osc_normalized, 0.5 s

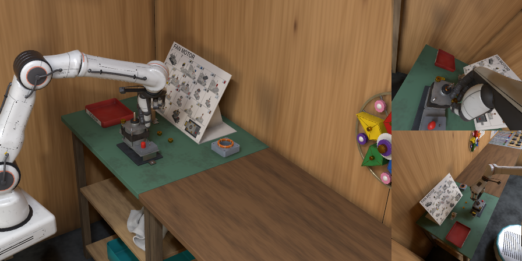R 649 -26 130, 3 3 -100, 54 84 4, 8, tips 19 52 176, 35 79 178, 9 83 178, -14 61 80, -31 59 72. Camera -601 -1577 1217, 61 62 -49, 72 -69 2

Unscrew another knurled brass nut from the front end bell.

[0.024, -0.006, 0.025, -0.002, 0.000, -0.054, 0.63, 0.005, -0.080, 0.002, -0.004, 0.077, 0.001, 0.006, 0.069, 0.002, 0.002, -0.021, 0.026, 0.001, -0.011, 0.029]
